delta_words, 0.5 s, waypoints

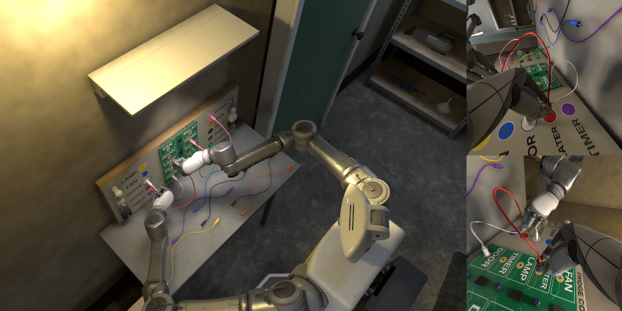R -165 1255 786, -68 51 53, -62 -1 -78, 2, tips 16 35 136, 18 56 136, 7 49 67, -11 47 60. L -253 1365 702, -60 49 63, -73 0 -68, 0, tips 16 -37 135, 18 -59 137, 7 -48 68, -11 -47 60. Base. Camera 1492, 5 83 55, 100 -6 0

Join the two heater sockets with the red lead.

R left 8 up 1 away 5 cw 2 tipright 1 close 2t499518495i502490496m500500500r500499500 L left 9 up 1 away 6 tipaway 1 cw 1 tipleft 1 close 1t502486496i502513495m500500500r500500500 B500500500
